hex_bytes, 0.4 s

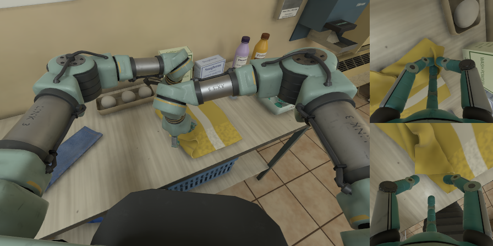R -21 497 365, 5 96 28, 75 16 -64, 56, tips 0 -36 147, 31 18 147, -31 18 147. L -83 501 544, -27 92 29, -47 -39 79, 6, tips 0 19 143, 5 3 146, -9 0 146. Base. Head 5 50. Camera 1451, 0 77 64, 100 0 0

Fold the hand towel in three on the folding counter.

7FE77F83B72688D4D69B2800800800800800800800800800803802802800800800C7C800800800800800800800800800800800800800800
